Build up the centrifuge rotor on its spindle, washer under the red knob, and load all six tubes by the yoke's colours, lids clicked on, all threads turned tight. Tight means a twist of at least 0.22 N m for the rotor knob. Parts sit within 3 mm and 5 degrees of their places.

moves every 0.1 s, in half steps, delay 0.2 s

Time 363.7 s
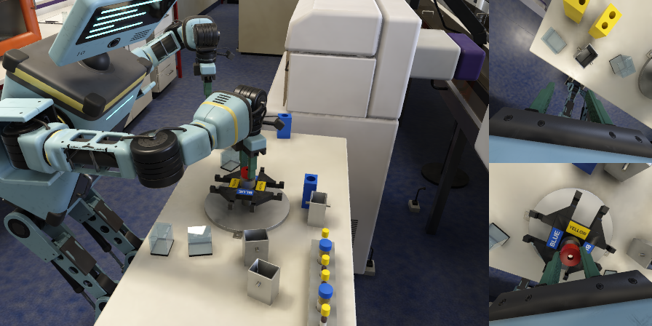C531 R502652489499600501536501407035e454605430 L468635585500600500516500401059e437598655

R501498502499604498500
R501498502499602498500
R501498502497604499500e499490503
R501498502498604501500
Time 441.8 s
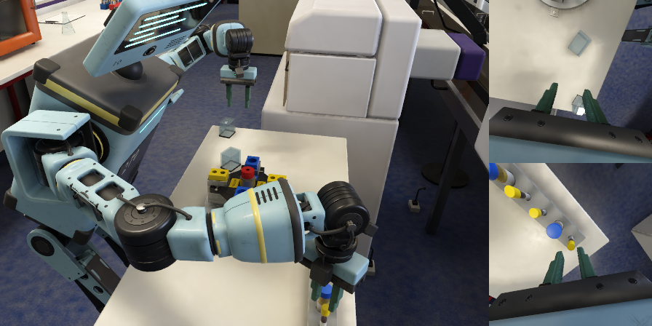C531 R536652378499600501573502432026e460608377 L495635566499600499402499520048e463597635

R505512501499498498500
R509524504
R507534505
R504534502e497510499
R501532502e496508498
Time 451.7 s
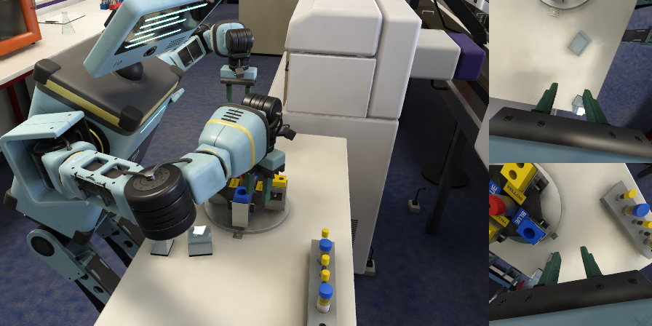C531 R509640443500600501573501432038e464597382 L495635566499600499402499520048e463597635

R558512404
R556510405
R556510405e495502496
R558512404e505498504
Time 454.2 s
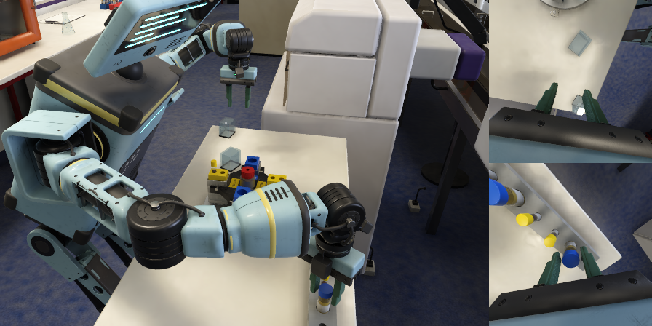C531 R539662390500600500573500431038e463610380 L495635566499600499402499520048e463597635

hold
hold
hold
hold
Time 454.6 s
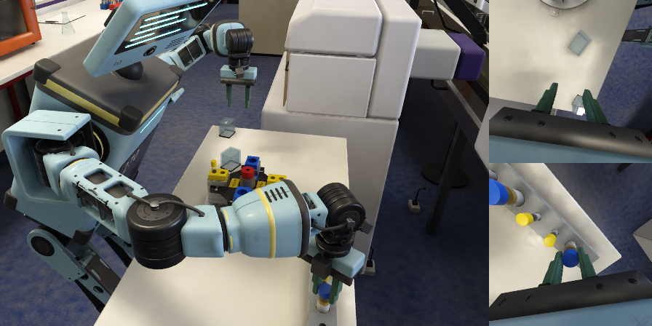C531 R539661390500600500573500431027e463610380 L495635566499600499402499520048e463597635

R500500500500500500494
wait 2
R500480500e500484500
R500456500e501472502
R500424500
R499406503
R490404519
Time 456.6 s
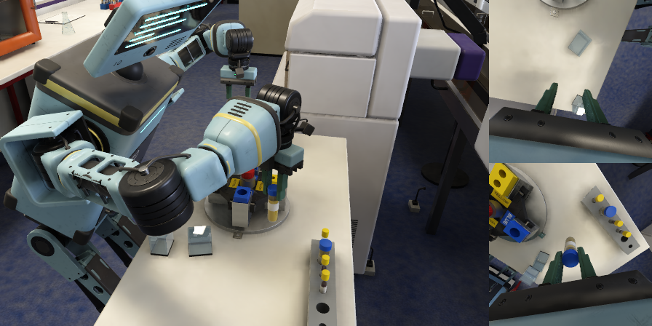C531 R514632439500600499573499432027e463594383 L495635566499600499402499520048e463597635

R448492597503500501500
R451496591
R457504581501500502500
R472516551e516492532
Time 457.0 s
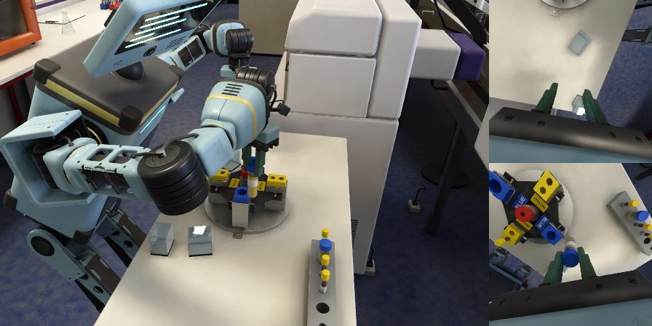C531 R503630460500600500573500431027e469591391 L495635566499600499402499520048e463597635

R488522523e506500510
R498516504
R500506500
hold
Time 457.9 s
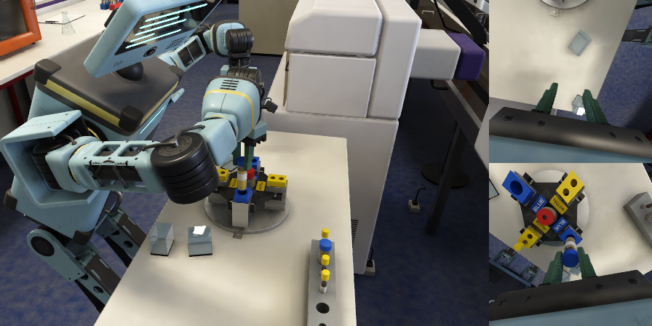C531 R498633469499600500573500431027e473590398 L495635566499600499402499520048e463597635

R502520503
R502520499
R502530499
R500544500
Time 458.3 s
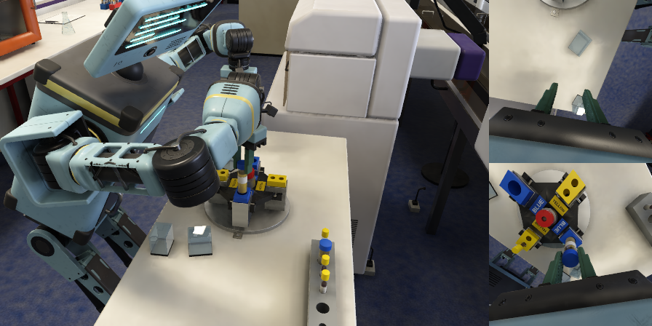C531 R498636470499600500573501431027e473592398 L495635566499600499402499520048e463597635

R498550501
R497548499
R500534500
R500520500
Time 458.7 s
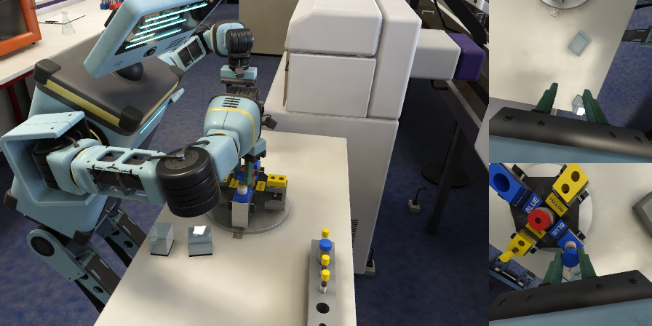C531 R498646470500600500573500431027e474597397 L495635566499600499402499520048e463597635

R500510500
hold
R500502500
hold
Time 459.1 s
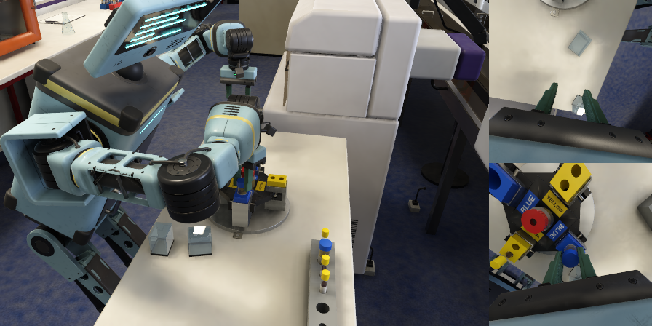C531 R498650470500600500573500431027e474600397 L495635566499600499402499520048e463597635

R500502500500500500510
hold
hold
hold
hold
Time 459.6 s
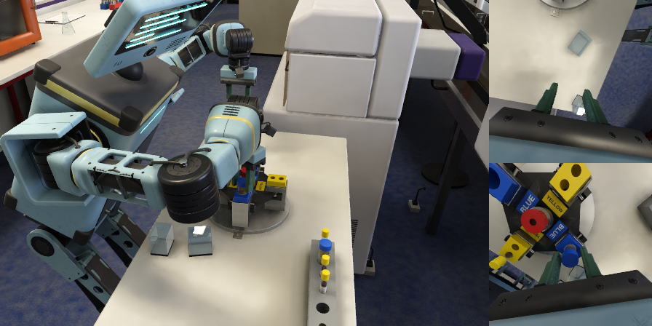C531 R498650470500600500573500431037e474600397 L495635566499600499402499520048e463597635

hold
R500478500
R502454499
R506432494e495460503
R513424486e489458497
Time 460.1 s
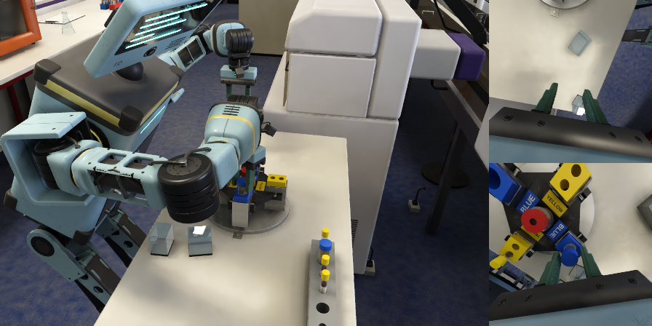C531 R498650469500600500573501431037e474599397 L495635566499600499402499520048e463597635

R535452457e483480480
R559496426e480506465
R571522410
R572520409500502500489
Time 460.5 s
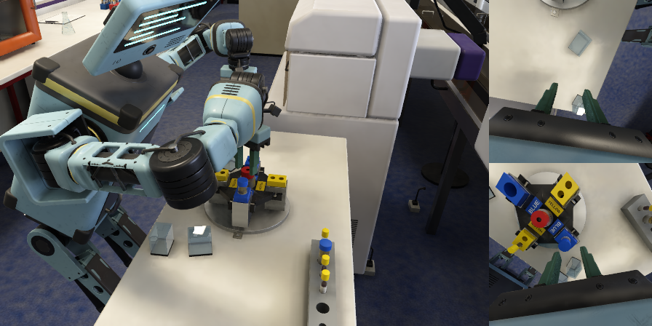C531 R502635466500600501573500432037e472592395 L495635566499600499402500520048e462596635

R569520411
R569520411
R570520413
R572520412
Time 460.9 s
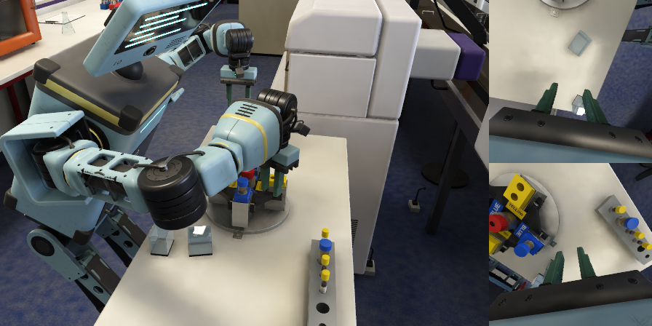C531 R515638449499600501572501431026e468597388 L495635566499600499402499520048e462597635

R571522410e503506501
R570520413
R567522420
R558524429
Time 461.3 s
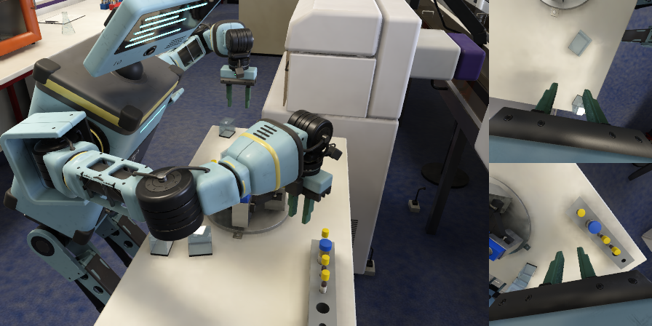C531 R532644427499600501572502431026e468600386 L495635566499600499402499520048e463597635

R537528456
R517530481
R505518497
R503506501
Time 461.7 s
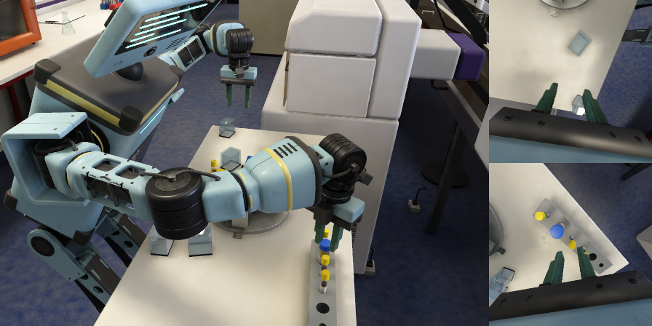C531 R542648413499600501572502431026e470603389 L495635566499600499402499520048e463597635

R501500502
hold
hold
R499514503499500498500
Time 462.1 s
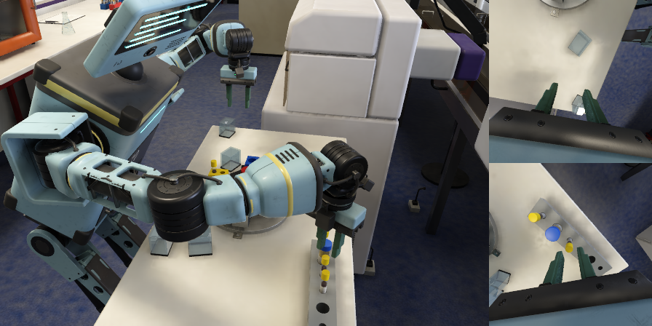C531 R544651412500600501572501431026e471604390 L495635566499600499402499520048e463597635

R498528504
R498538504
R498538501
R498534501
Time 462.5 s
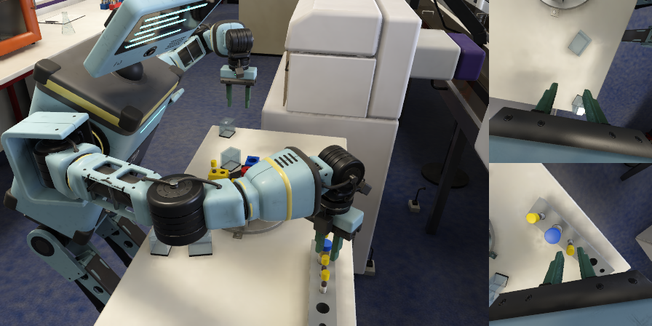C531 R543654412500600500572500431026e470605389 L495635566499600499402499520048e463597635

R500526500
R500514500
R500506500
Re500492500
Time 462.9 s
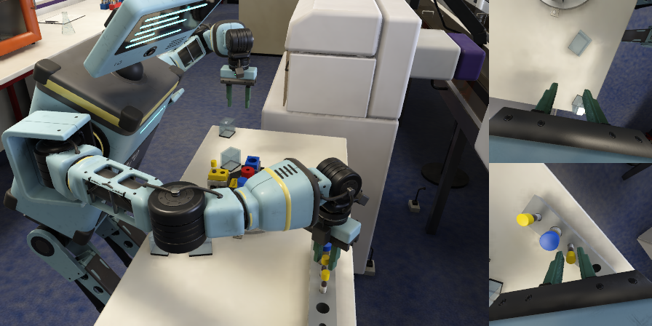C531 R543662412500600500572500431026e470609389 L495635566499600499402499520048e463597635

R500500500500500500485
hold
hold
hold
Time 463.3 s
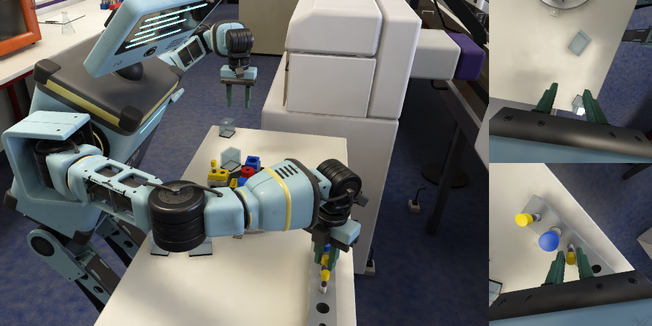C531 R543662412500600500572500431016e470608388 L495635566499600499402499520048e463597635

hold
R500500500500500500494
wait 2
R500478500
R500454500
R500424500
R500406504
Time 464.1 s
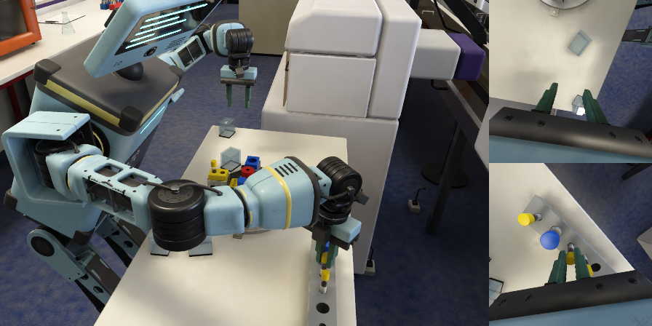C531 R543661412500600500572500431015e470608388 L495635566499600499402499520048e463597635

R493402525
R484414548498500501500e507452519
R474444575e507462519
R468470597
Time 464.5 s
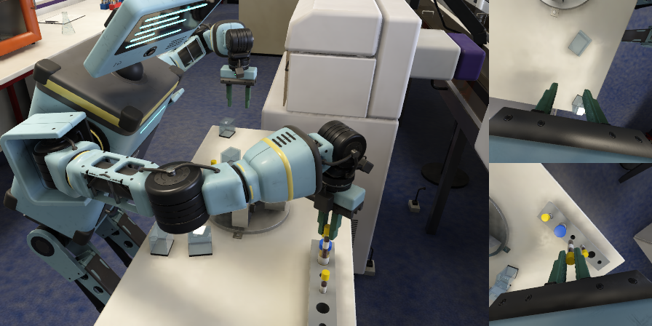C531 R542640416500600501572500431015e470600390 L495635566499600499402499520048e463597635

R465484606
R466488608
R466486608
R466486608e518486543
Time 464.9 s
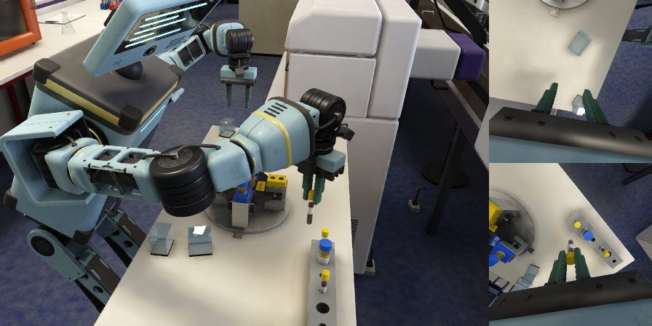C531 R536633436500600499572499431015e472594395 L495635566499600499402499520048e463597635

R464486609e518482547
R464488609e521484555
R466486608e517482557
R466492605
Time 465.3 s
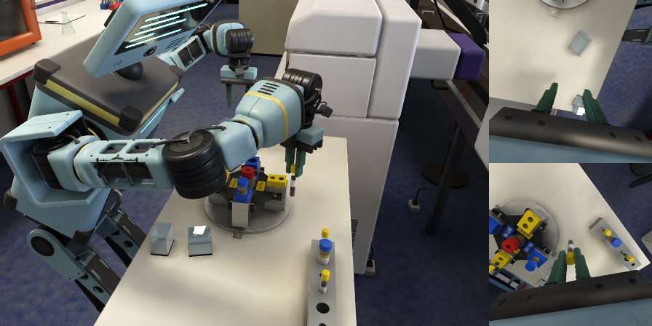C531 R528630460500600499572500431015e476592404 L495635566499600499402499520048e463597635

R468500597
R472514583
R484526551
R493530520
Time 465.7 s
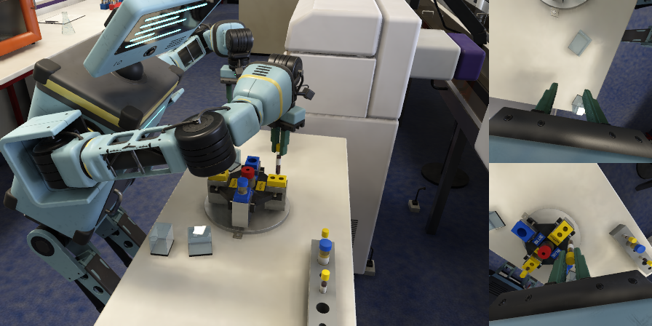C531 R521629482500600499572500431015e480589417 L495635566499600500402499520048e463597635

R499520503
hold
hold
hold
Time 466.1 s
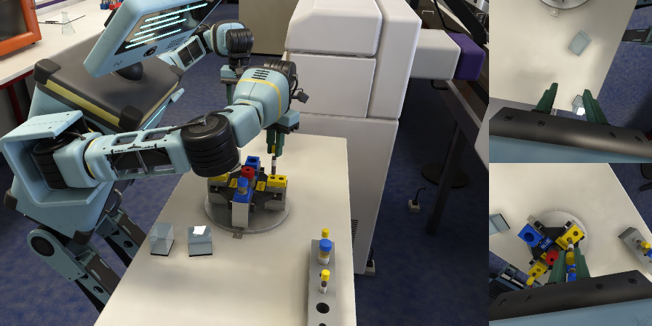C531 R520634486500600500572500431015e482592421 L495635566499600500402499520048e463597635

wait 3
R499508503501500502500
R500516504503500501500
R499520503
R500520500
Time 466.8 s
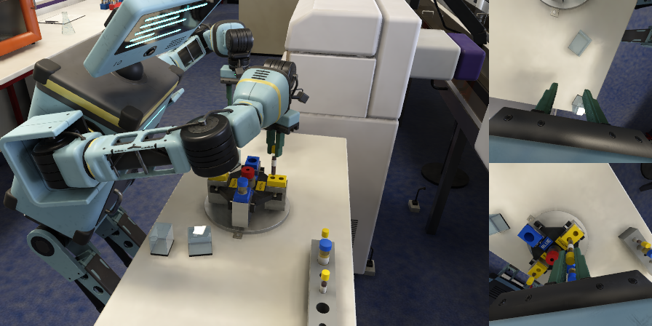C531 R520634486499600500572500431015e482592421 L495635566499600499402499520048e463597635

R500532500
R498544501e501514495
R498550501
R500546500
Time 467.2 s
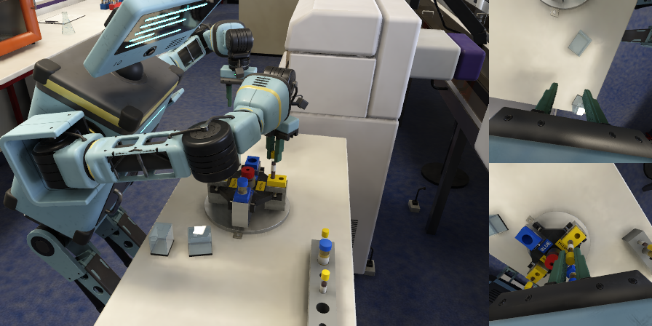C531 R520640487500600501572501431015e482595420 L495635566499600499402499520048e463597635

R499536498
R499522498
hold
hold
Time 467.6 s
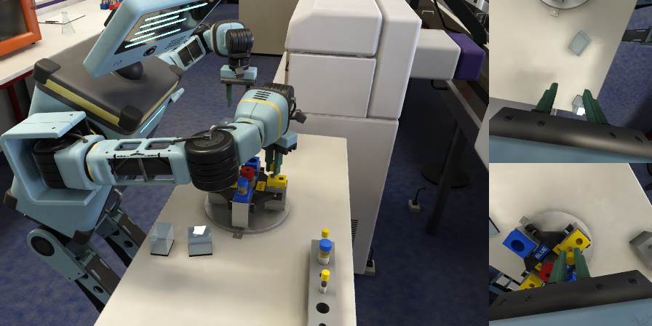C531 R520649487500600501572501431015e483599419 L495635566499600499402499520048e463597635

hold
R500502500501500502510
hold
hold
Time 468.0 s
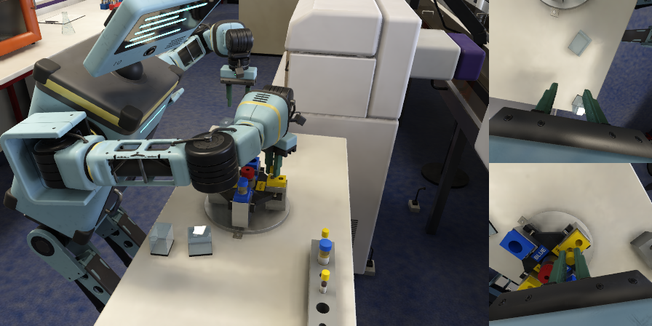C531 R520650487500600501572501431015e483600419 L495635566499600499402499520048e463597635

hold
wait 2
R500480500
R500458500
R503438494
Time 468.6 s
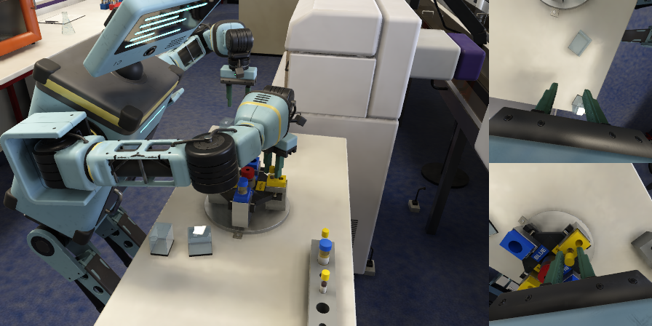C531 R520651487499600501572501431025e483600419 L495635566499600499402499520048e463597635

R510432481
R523460447
R535494417e487494450
R542516401
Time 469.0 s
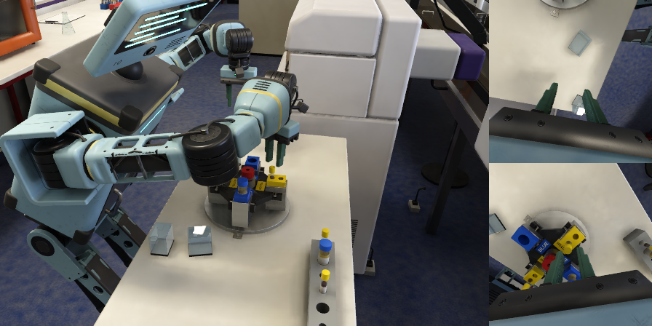C531 R520639485499600501572502431025e482595419 L495635566499600499402499520048e463597635

R540516402499502498513
R539516403
R540516402
R540516402
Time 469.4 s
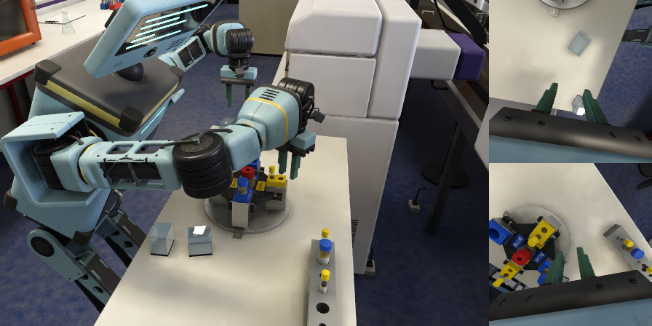C531 R528640466499600501572501430026e479596408 L495635566499600499402499520048e463597635

R540516402e486506469
R540516402
R541516404
R537522412
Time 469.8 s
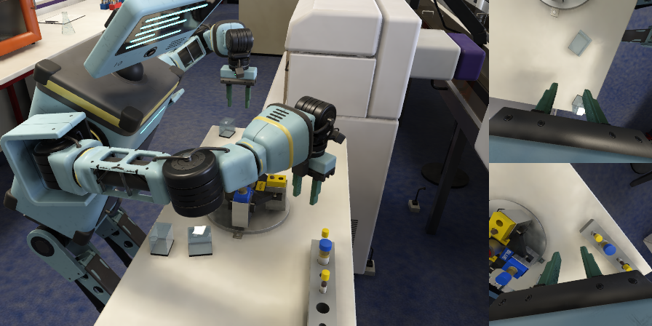C531 R537643445499600501572501430038e476599399 L495635566499600499402499520048e463597635

R531522426
R519526454
R510526481
R502516496
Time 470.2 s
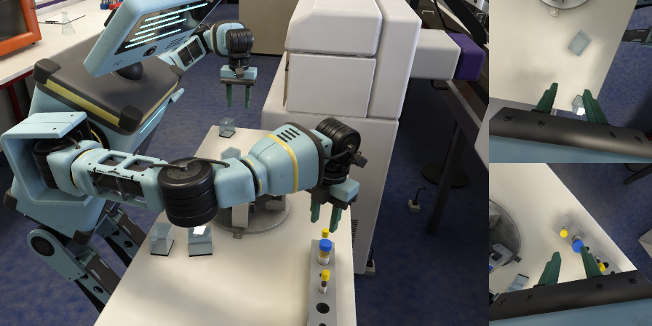C531 R544647426500600501572501430038e474602396 L495635566499600499402499520048e463597635

hold
hold
hold
hold
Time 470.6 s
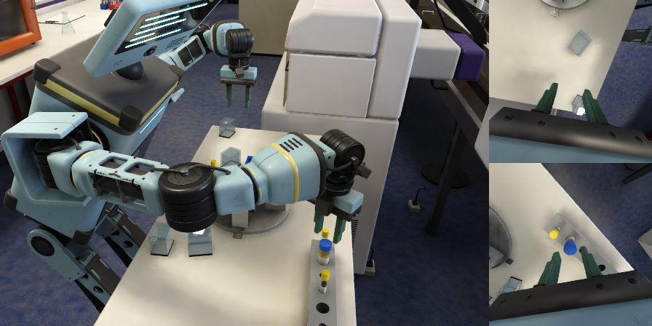C531 R545651423500600501572501430038e474603395 L495635566499600499402499520048e463597635

R500514500498500501500
R497528499
R497538499
R500536500e498510497
R499534503
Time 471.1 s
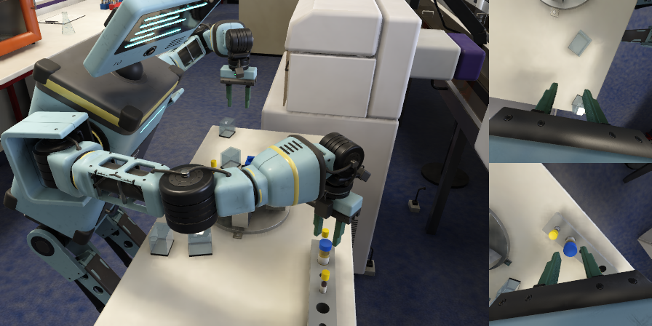C531 R545653423499600500572501430038e474605395 L495635566499600499402499520048e463597635

R499524503
R500516500
hold
hold
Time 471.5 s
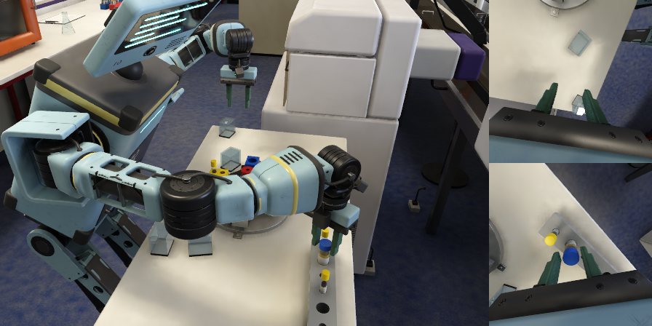C531 R545661423499600500572501430038e474607395 L495635566499600499402499520048e463597635

R500498500500500500485
hold
hold
hold
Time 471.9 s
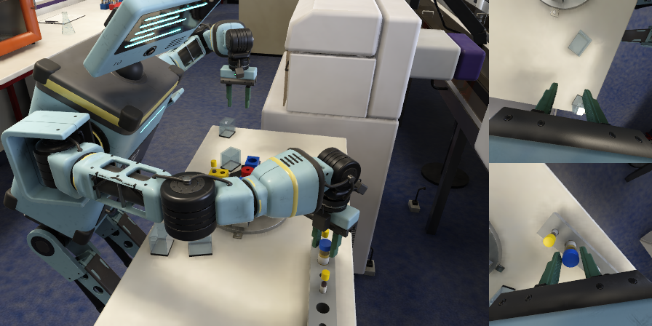C531 R545662423499600500572501430036e474608395 L495635566499600499402499520048e463597635

R500500500500500500494
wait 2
R500482500
R500458500
R500430500
R499414503
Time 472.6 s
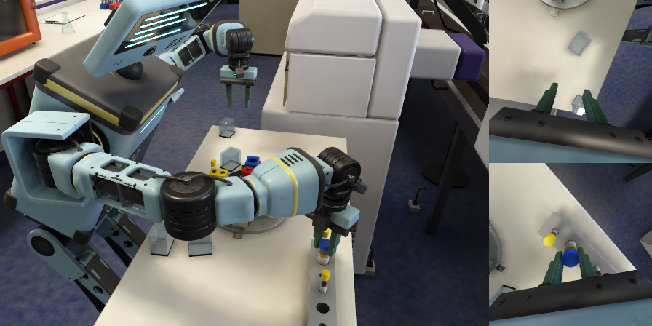C531 R545660423499600500572501430027e474607395 L495635566499600499402499520048e463597635

R495404512
R487404526e499446514
R478418550
R469434569
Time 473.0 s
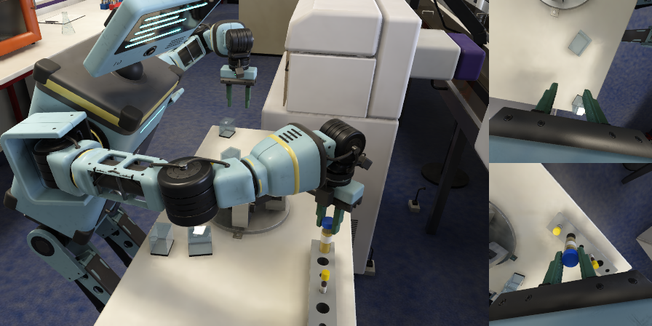C531 R545643424500600500572501430027e474600396 L495635566499600499402499520048e463597635

R461456585
R458468591
R458480594
R458482594e508482530
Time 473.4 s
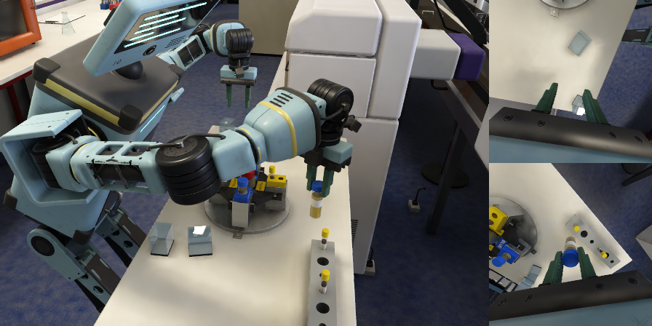C531 R540629435500600500572500430027e474591400 L495635566499600499402499520048e462597635

R456486595e508478534
R456486595
R458484594
R459486596
